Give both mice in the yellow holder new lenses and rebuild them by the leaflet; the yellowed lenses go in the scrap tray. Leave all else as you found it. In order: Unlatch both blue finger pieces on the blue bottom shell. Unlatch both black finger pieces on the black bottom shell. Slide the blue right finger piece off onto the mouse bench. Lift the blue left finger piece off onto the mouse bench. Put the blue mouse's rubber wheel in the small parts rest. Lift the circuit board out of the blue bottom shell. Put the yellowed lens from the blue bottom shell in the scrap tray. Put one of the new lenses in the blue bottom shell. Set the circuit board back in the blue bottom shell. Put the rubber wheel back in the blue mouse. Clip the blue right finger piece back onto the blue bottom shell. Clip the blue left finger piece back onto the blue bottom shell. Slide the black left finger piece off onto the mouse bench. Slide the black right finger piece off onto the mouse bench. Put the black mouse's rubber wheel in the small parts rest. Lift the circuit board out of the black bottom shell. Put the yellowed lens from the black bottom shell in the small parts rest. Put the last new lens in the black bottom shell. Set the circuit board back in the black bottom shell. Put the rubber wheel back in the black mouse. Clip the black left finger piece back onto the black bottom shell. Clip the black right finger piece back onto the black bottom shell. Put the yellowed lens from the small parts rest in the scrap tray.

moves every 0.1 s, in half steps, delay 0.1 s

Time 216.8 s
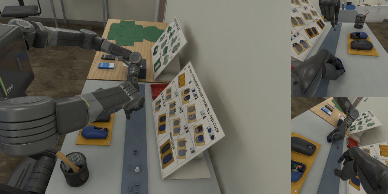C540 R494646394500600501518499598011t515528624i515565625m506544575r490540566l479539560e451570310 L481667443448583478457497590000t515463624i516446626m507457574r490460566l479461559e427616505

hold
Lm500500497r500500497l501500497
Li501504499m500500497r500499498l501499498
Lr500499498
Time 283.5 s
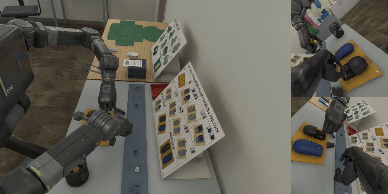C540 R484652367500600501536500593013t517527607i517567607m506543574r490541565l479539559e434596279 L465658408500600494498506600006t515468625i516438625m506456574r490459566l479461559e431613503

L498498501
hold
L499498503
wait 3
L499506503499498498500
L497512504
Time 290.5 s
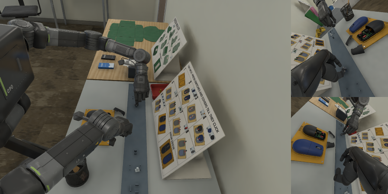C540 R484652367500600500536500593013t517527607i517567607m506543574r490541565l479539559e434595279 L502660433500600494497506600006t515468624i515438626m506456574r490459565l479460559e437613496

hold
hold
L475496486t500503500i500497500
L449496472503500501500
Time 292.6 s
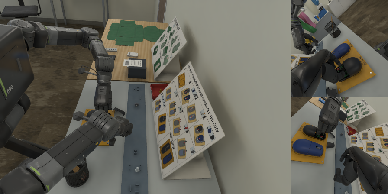C540 R484652367500600501536500593013t517527607i517567607m506543574r490541565l479539559e434596279 L461661408500600498498502600011t515471624i515436626m507456574r490460566l479461559e431614503

L498510501
L498504501500498500500
hold
hold
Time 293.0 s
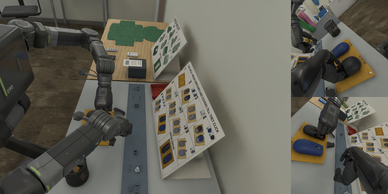C540 R484652367500600501536500593013t517527607i517567607m506543574r490541565l479539559e434596279 L461663408500600498497502600011t515471624i515436626m507456574r490460566l479461559e430615503

hold
Lt500494500i500506500
hold
Li500506500
Lt500499500
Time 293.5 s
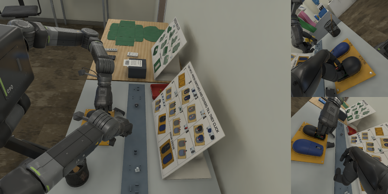C540 R484652367500600501536500593013t517527607i517567607m506543574r490541565l479539559e434596279 L461663408500600498497502600004t515467624i516441626m507456574r490460566l479461559e430615503

Lt501496499i501506498m500500499r500500499l500500499
Lt501491497i502510496m500500497r500500497l501500497
hold
Lt501490497m500500497r500500497l501499497
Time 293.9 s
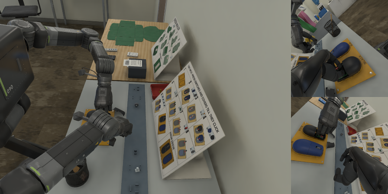C540 R484652367500600501536500593013t517527607i517567607m506543574r490541565l479539559e434596279 L461663408500600498497502600002t515466624i516443625m507456572r490460564l479461557e430615503

Lm500500497r500500497l501500497
Li501509497m500500497r500500497l500500498
Lm500500497r500500497l500500498
hold
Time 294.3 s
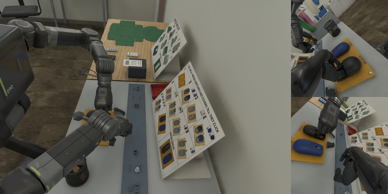C540 R484652367500600501536500593013t517527607i517567607m506543574r490541565l479539559e434596279 L461663408500600498497502600002t515466624i516443625m507456569r491460560l479461554e430615503

L498494501m500500497r500499497l500499498
L498488501
L498480501m500500497
L498474501m500500497r499499499l500499499
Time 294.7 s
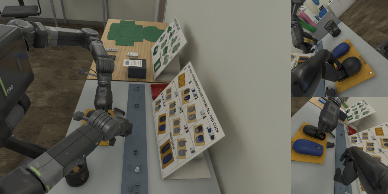C540 R484652367500600501536500593013t517527607i517567607m506543574r490541565l479539559e434596279 L461661408500600498497502600002t515466624i516443625m507456566r491459557l479460552e430614503

L498470501
L501468502
L511476517500494500500m500499499r500499499l500499499
L522486538500488500500
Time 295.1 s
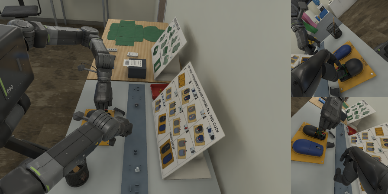C540 R484652367500600501536500593013t517527607i517567607m506543574r490541565l479539559e434596279 L461656408500600498497502600002t515466624i516443625m507456563r490459557l478459551e431612504

L539490561501480502500
L549490576501476502500
L555490584502474499500
L554490587502472499500e466478534
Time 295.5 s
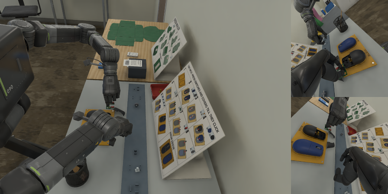C540 R484652367500600501536500593013t517527607i517567607m506543574r490541565l479539559e434596279 L469654421499600499483501599002t515466624i516443625m507455563r490458556l478458551e426610509

L554490585502472499500
L551490580502474499500
L542490564502480499500
L530494545503484501500
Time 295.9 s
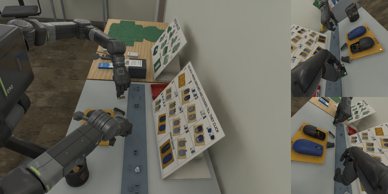C540 R484652367500600500536500593013t517527607i517567607m506543574r490541565l479539559e434596279 L480653437500600499465501594002t515466624i516443625m507455563r490458556l478458551e420606515

L515494524
hold
L498496501
hold
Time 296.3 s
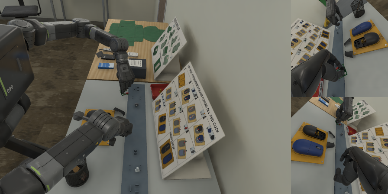C540 R484652367500600500536500593013t517527607i517567607m506543574r490541565l479539559e434596279 L483652442499600500460500592002t515466624i516443625m507455563r490458556l478458551e418605516

hold
hold
hold
L498498496
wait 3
R489502517500494500500t500503500i500497500
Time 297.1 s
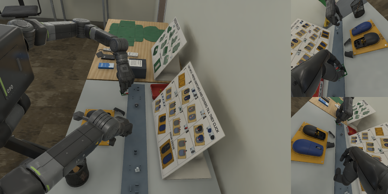C540 R484652367500600500536500593013t517527607i517567607m506543574r490541565l479539559e434596279 L483652441499600500461499592002t515466624i516443625m507455563r490458556l478458551e418605516

R477506537500488500500t501505500i501495500
R464512560502484499500
R456514575502480499500t500500499i500499500
R452516581504478498500t500503498i500496498m500500499r500500499l500500499
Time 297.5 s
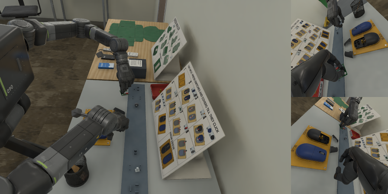C540 R479654375500600501528499596007t518531607i518563608m507543574r490541565l479539559e437597282 L483652441499600500461499592002t515466624i516443625m507455563r490458556l478458551e418605516

R450514585504476498500t500499500i500499500m500500501r500499501l500500501
R450516585504476500500t500501500i500498500m499500500r500499500l500500501e537514553
R450516585504476500500t501506497i501493497m500500498r500500498l500501498
R452516584504476498500t500501500i500499500m500501500r500501500l501500500
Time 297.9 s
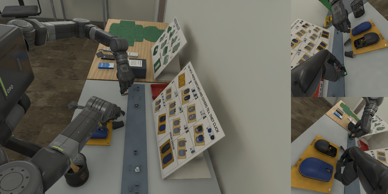C540 R470658392500600503512497599005t517532606i518561607m506543574r490540566l478539560e444600291 L483652442499600500461499592002t515466624i516443625m507455563r490458556l478458551e418606516

R453516579504478498500t500499501i500502501m500500501r500500501
R462518565504482500500l500500501
R472518546503488501500
R484512522502494499500
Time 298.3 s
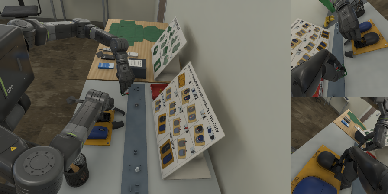C540 R461661407500600505498495600004t518533606i518561607m506543574r490540566l479539559e450604303 L483652442499600500461500592002t515466624i516443625m507455563r490458556l478458551e418606516

hold
hold
hold
R497498499
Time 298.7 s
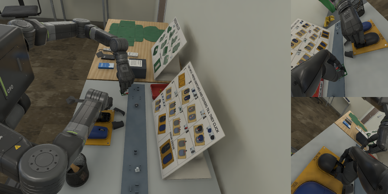C540 R460663409500600506496494600005t518533606i518561607m506543574r490540566l478539559e450606306 L483652442499600500461500592002t515466624i516443625m507455563r490458556l478458551e418606516

R497504499 Lt501490497i501508498r500499500
R497512499
R499520498501502502500
R499522498503504501500e497508499
R498518496
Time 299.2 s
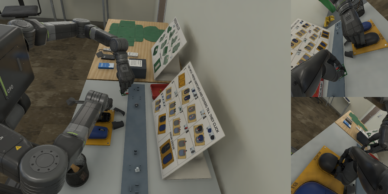C540 R460665409500600506497494600005t518533606i518561607m506543574r490540566l478539559e450607306 L483652442499600500461500592002t515465624i516442626m507455562r490457556l478458551e418606516

hold
hold
hold
Rt500502500i500498500
Rt500505500i500496500
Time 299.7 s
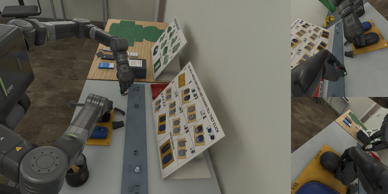C540 R460667408500600507498493600004t518533606i518561607m506543574r490540566l478539559e450608306 L483652442499600500461500592002t515465624i516442626m507455562r490457556l478458551e418605516

Ri500496500
Ri500495500
Ri501495500
Rt500497500i500499500
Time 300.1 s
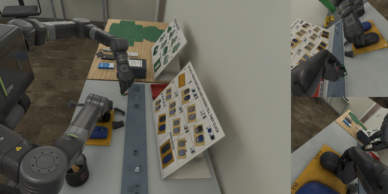C540 R460667408500600507498493600000t518537606i518557608m506543574r490540566l478539559e450608306 L483652442499600500461500592002t515465624i516442626m507455562r490457556l478458551e418605516

Rt500500498i500498498m500500499r500500499l501500499
R497500499t501503497i501497497m500500497r500500497l501500497
R497498499t501505497i501496497
R497492499i501495498m500500497r500500497l501500497
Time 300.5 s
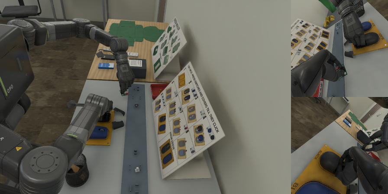C540 R460667409500600507498493600000t518536605i519555607m506543572r490540563l479539557e450608306 L483652442499600500461500592002t515465624i516442626m507455562r490457556l478458551e418605516

R499486498t500505499m500500497r500500497l501500498
R499476498m500500497l500500498
R504472498i501494497m500500497r500500497l500500498
R523478492t501506498m500500497l500500498
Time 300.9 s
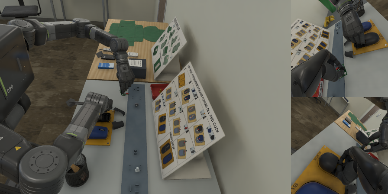C540 R460664409500600507498493600000t518536606i519555608m506543568r490540561l479539555e450607305 L483652442499600500461500592002t515465624i516442626m507455562r490457556l478458551e418605516

R546490485m500500497r500501497l500501498
R573496475 Li502510497
R588498470t500506497m500501497l500501499
R596498468t500505497i500495498r499501499l500501499
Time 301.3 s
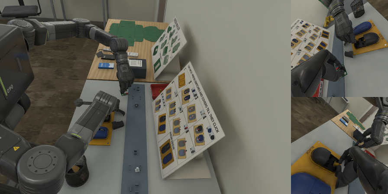C540 R471663406500600507498493600000t518536606i519555607m506543565r490541558l479540552e450606305 L483652442499600500461500592002t515465624i516442626m507455562r490457556l478458551e418605516

R597498470i500496498l500501499e508502519
R595502470m500501499r500501499
R593506471t501506497i501495497r500501499l500501499
R569516477
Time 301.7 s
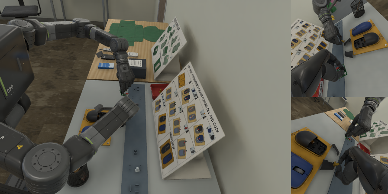C540 R490663400499600507498493600000t518537606i519555608m506545563r490542557l478541551e451607308 L483652442499600500461500592002t515465624i516442626m507455562r490457556l478458551e418605516

R544520486t501507497i501494497r500501499
R520514492
R506504495499500498500t501505498i501496498
Rt500503498i500497498m500500501r500500501l501499501
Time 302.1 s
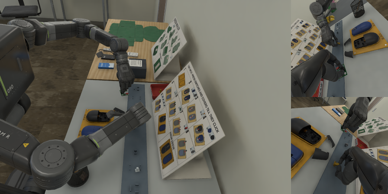C540 R499667397499600507498493600000t518537607i519555608m506545562r490543556l478542551e452610313 L483652442499600500461500592002t515465624i516442626m507455562r490457556l478458551e418605516

R497498499m500499503r500500502l501499502
hold
Rm500499503r500500502l500499502
hold
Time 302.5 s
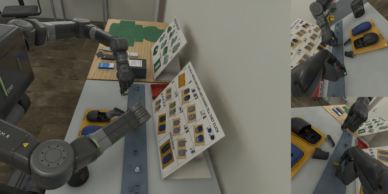C540 R499667397500600506498494600000t518536606i519555608m506544565r490542558l479541553e452610313 L483652442499600500461500592002t515465624i516442626m507455562r490457556l478458551e418605516

R499502498
R499504498
R498506501
R498506501
hold
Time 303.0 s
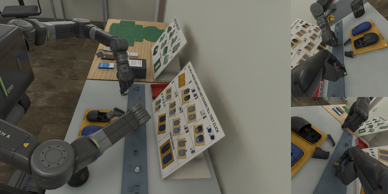C540 R499668398500600506498494600000t518536606i519555608m506544566r490542559l478540554e452611313 L483652442499600500461500592002t515465624i516442626m507455562r490457556l478458551e418605516

hold
hold
Rt500502499i500498499
Rt500501500i500499500
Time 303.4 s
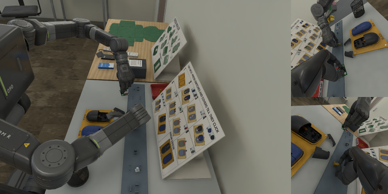C540 R499669398500600506498494600000t517536606i519555608m506544566r490542559l478540554e452611313 L483652442499600500461500592002t515465624i516442626m507455562r490457556l478458551e418605516

Rt500499500i500501500 Lt502491498
Rt500498500
Rt500497500i500502500
Rt500497500i499503500
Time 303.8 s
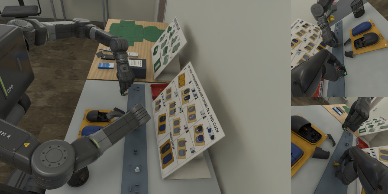C540 R499669398500600506498494600000t517535606i519556608m506544566r490542559l478540554e452611313 L483652442499600500461500592002t516465624i516443626m507455562r490457556l478458551e418605516

Ri499505500m500500502r500500502l500500502
Rm500500505r500498503l501498503 Lt501493498i501508497
Rm500500505r500498504l501498503 Li500507498m500501501l500500501
R499494498m500500505r500499504l501499503 Lt501494498r500500501
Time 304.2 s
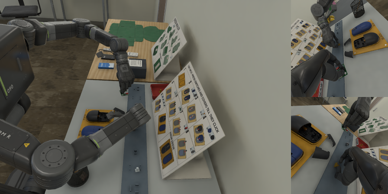C540 R499669398500600506498494600004t517533606i518561608m506543570r490541561l479539556e452611313 L483652442499600500461500592002t516465624i516443626m507455562r490457556l478458551e418605516

R499488498m500500502r500500502 Lt501493498m500500502l501501501
R499482498m500500502r500500502 Li501508497
R496478497r500500502l500500501 Lt501494498
R496474497 Li501507497
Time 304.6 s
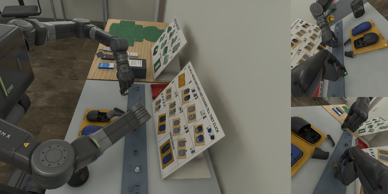C540 R499666398500600506498494600005t517533606i518561608m506543573r490540565l479539558e452610313 L483652442499600500461500592002t516465624i516443626m507455564r490457557l479459552e418605516

R498472496500502500500 Lt500492497i501508497
R499480489500508500500 Lt500490497i501508497m500500499
R501490477500514500500e494484476 Li501509497r499500499
R504496460500526500500 Ll500499499
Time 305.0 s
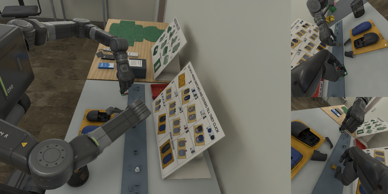C540 R499662397500600506499494600005t517533606i518561608m506543574r490540566l479539559e452608312 L483652442499600500461500592002t516466624i516443625m507455564r490457557l479459552e418605516

R505496450500534500500 Lm500500499
R504498444500538500500
R503496442500540500500
R503498442500540500500
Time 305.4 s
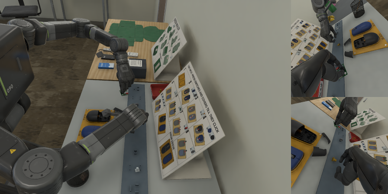C540 R500662387501600506524494597005t517533606i518561608m506543574r490540566l479539559e447604299 L483652442499600500461500592002t515465624i516443625m507455563r489457556l478458551e418605516

R505498441500540500500
R505498441500540500500
R505496441502540499500e475478457
R504496444502540499500
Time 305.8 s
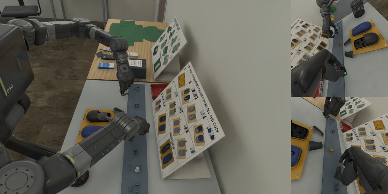C540 R502662377503600505546494589005t517533606i518561608m506543574r490540566l479539559e443602292 L483652442499600500461500592002t515465624i516443625m507455563r489457556l478458551e418605516

R504496444500540500500
R506496443500540500500
R505498441500540500500
R505498441500540500500
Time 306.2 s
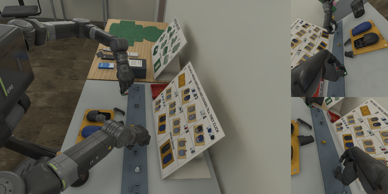C540 R503662366504600505568493573005t517533606i518561608m506543574r490540566l479539559e438599284 L483652441499600500461500592002t515465624i516443625m507455563r489457556l478458551e418605516

R504498444500540500500
R504498444500540500500
R506498443498540501500
R506496443498540501500
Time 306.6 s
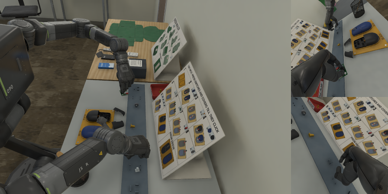C540 R505662354505600504586493551005t517533606i518561608m506543574r490540566l479539559e433600279 L483652441499600500461499592002t515465624i516443625m507455563r489457556l478458551e418605516

R505498445500538500500e484498486
R503502453500532500500
R502504465500524500500
R500504479500514500500
